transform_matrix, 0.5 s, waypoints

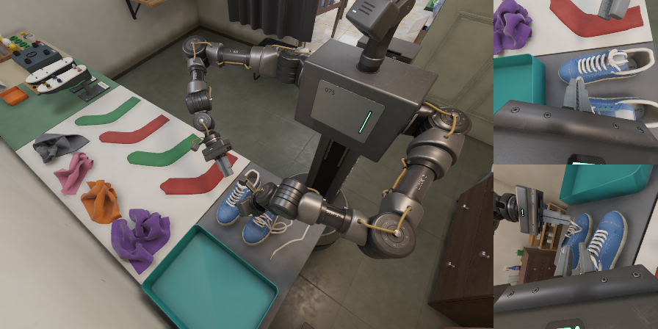R 482 -229 189, 30 79 -53, 49 -61 -63, 14. L 539 -119 158, 10 -57 -81, -95 19 -25, 1. Base. Camera 767 148 920, -41 -39 -83, -65 76 -4
right matrix: 0.818 0.491 0.299 0.482 0.074 -0.606 0.792 -0.229 0.570 -0.626 -0.532 0.189; gripper: 0.014
left matrix: -0.298 -0.949 0.102 0.539 -0.798 0.189 -0.572 -0.119 0.524 -0.252 -0.814 0.158; gripper: 0.001
base: 0.000 0.000 0.000

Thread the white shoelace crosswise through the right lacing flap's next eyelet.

right matrix: 0.818 0.491 0.299 0.482 0.073 -0.605 0.793 -0.229 0.570 -0.627 -0.531 0.189
left matrix: 0.127 -0.981 -0.149 0.529 -0.847 -0.029 -0.531 -0.115 0.516 0.194 -0.834 0.118; gripper: 0.000
